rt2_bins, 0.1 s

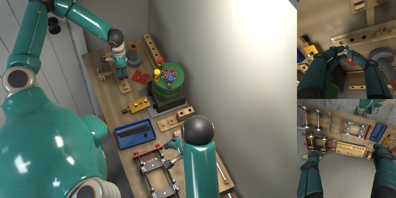R 294 -302 405, 1 -1 -100, 0 100 -1, 126, tips 0 -75 146, 12 74 147, -12 74 147. L 441 242 76, 4 -13 -99, 56 82 -9, 2, tips 0 10 145, 12 -12 147, -12 -5 146. Base. Camera 30 -445 1277, 31 38 -87, 80 -61 2

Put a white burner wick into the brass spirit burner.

0 128 128 128 128 128 128 0 128 128 128 128 128 128 128 128 128 127 111 129 127 125 129 255 128 128 128 128 128 128 128 128 128 128 128 128
